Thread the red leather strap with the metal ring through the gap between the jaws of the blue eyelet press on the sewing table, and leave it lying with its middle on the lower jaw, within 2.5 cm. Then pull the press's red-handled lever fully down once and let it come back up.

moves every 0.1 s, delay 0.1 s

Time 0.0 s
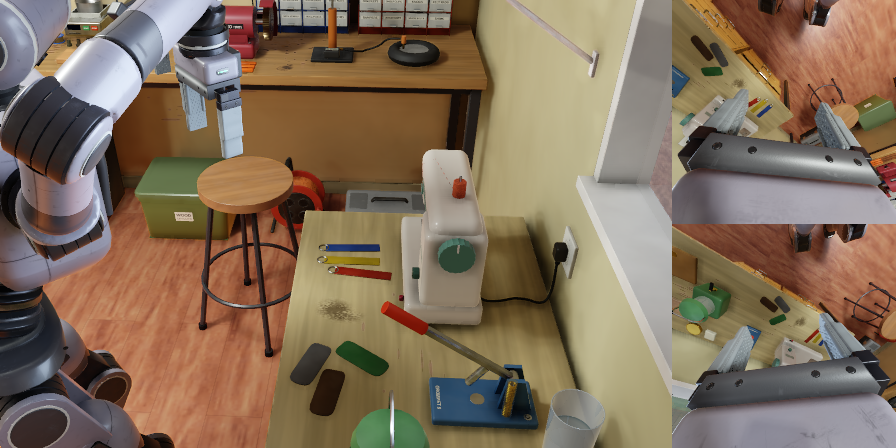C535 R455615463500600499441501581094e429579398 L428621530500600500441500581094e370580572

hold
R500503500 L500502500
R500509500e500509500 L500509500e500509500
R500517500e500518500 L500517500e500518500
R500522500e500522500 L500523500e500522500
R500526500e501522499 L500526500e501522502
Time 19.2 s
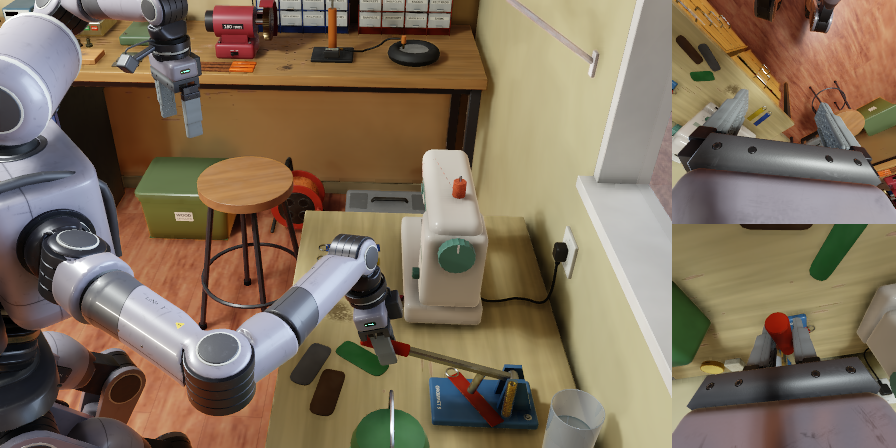C535 R521711450525597498509500600026e462661395 L428642530500600500441500581094e370601572

R508478503500500517500
R508480502500500516540
R507486502500500512540
R504493502500500507540
R501499503500500504540
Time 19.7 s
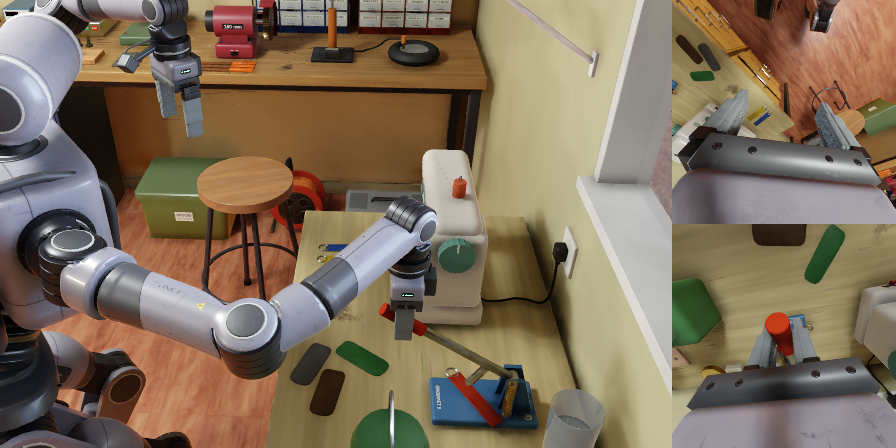C535 R525698450498600501508500600026e470659408 L428642530500600500441500581094e370601572

R500503502499500501539
hold
hold
hold
hold
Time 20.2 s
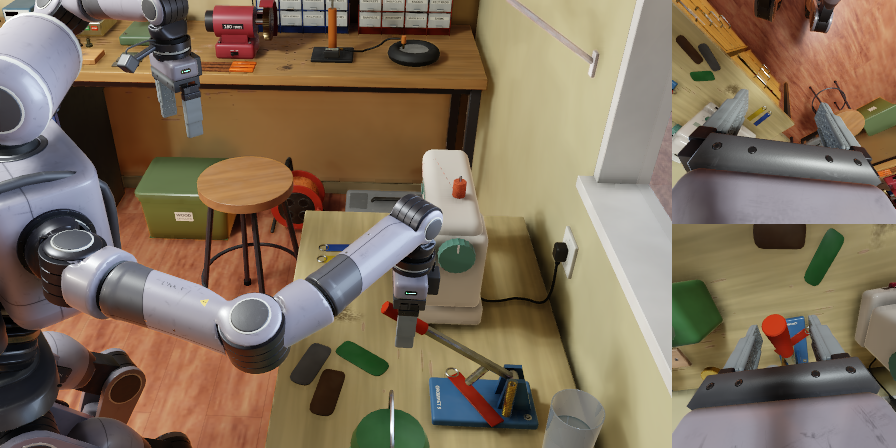C535 R525698450495600500508500600067e471659410 L428642530500600500441500581094e370601572

hold
hold
R500493500500500500524
R501484500e502491502
R502471500
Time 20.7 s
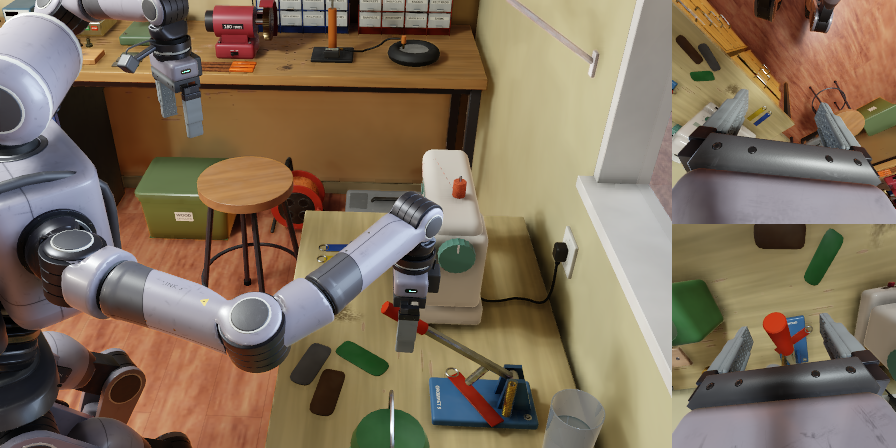C535 R526696450495600500508500600094e471658410 L428642530500600500441500581094e370601572

R503459500
R504453500500500501500
R503456500e503473514
R502467499e500473508
R501479499e499480504
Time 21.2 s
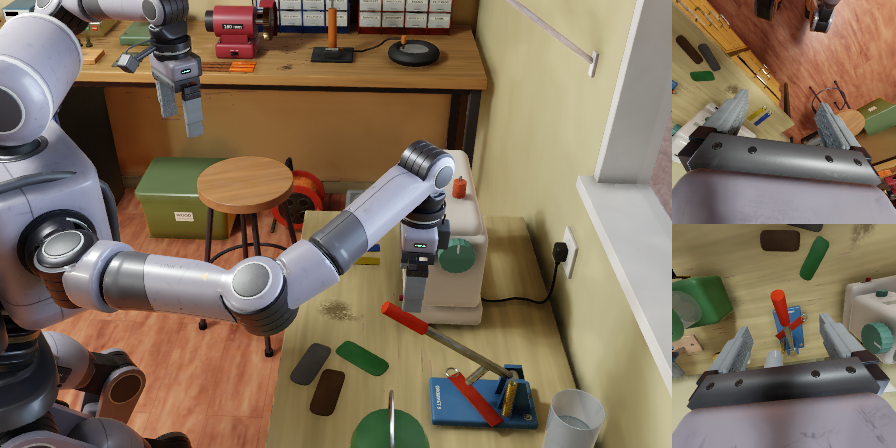C535 R527674450494600501508500600094e473648416 L428642530500600500441500581094e370601572

R501491500
hold
hold
hold
hold
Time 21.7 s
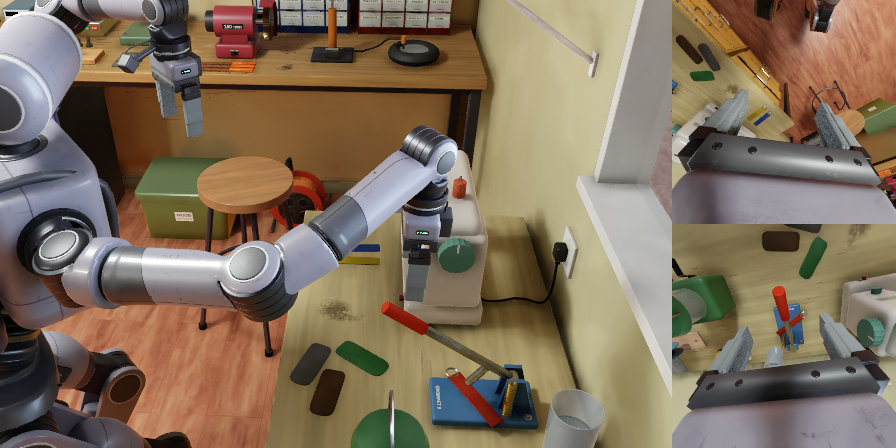C535 R527671450494600501508500600094e473643417 L428642530500600500441500581094e370601572

hold
hold
hold
hold
hold
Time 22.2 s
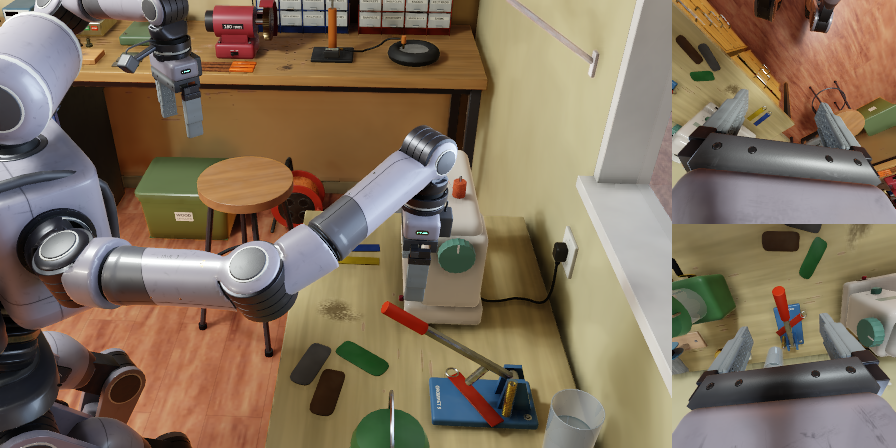C535 R527671450494600501508500600094e473643417 L428642530500600500441500581094e370601572

done
